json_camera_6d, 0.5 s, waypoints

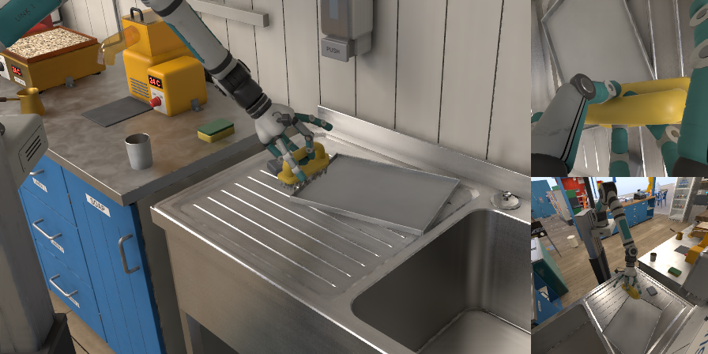R 96 -47 1506, 68 69 26, -63 37 68, 7, tips 0 -11 145, 95 -31 142, 7 8 145, -7 10 146, -95 -31 142. Camera 836, -7 -87 -49
{"arm": {"position": [0.096, -0.047, 1.506], "rotation": [-0.371, 0.626, -0.686, -0.633, 0.370, 0.680], "gripper": 0.007, "thumb": [0.000, -0.011, 0.145], "index": [0.095, -0.031, 0.142], "middle": [0.007, 0.008, 0.145], "ring": [-0.007, 0.010, 0.146], "little": [-0.095, -0.031, 0.142]}}

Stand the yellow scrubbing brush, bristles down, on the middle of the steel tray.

{"arm": {"position": [0.207, -0.046, 1.511], "rotation": [-0.308, 0.692, -0.653, -0.669, 0.331, 0.665], "gripper": 0.013, "thumb": [0.000, -0.014, 0.147], "index": [0.111, -0.037, 0.130], "middle": [0.008, 0.012, 0.147], "ring": [-0.009, 0.012, 0.147], "little": [-0.111, -0.037, 0.130]}}
